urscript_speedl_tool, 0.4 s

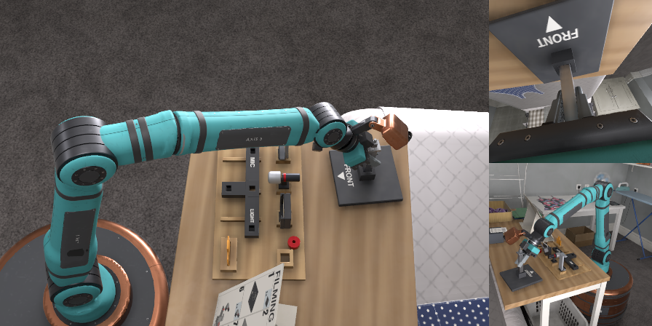R 302 1386 837, 64 77 6, -9 0 100, 20. Camera 1482, -2 86 51, 100 2 0

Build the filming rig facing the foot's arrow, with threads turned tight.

speedl(in_tool([-0.007, 0.000, -0.009, 0.01, 0.00, -0.01]), a=5)
rq_move(179)
